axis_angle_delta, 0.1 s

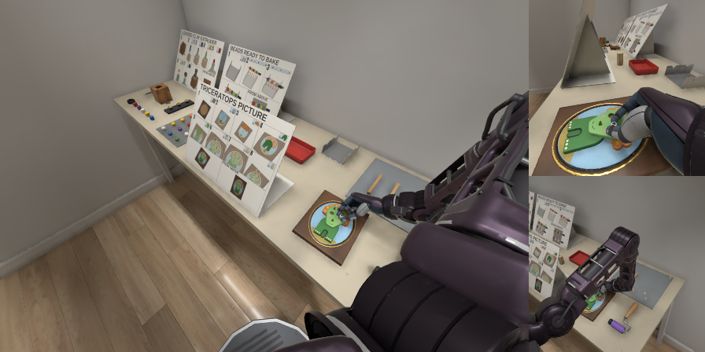R 294 -382 41, 10 65 -76, 99 -15 0, 0, tips 13 30 105, 13 49 106, 5 37 59, -8 35 52, -18 33 48. Base. Camera 121 -39 552, 60 -30 -74, -45 -89 0

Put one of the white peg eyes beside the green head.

position: 0.0 0.0 0.0; gripper: 0.2; thumb: 0.0 -0.2 0.0; index: 0.0 0.2 0.0; middle: 0.0 0.0 0.0; ring: 0.0 0.0 0.0; little: 0.0 0.0 0.0
base: 0.0 0.0 0.0
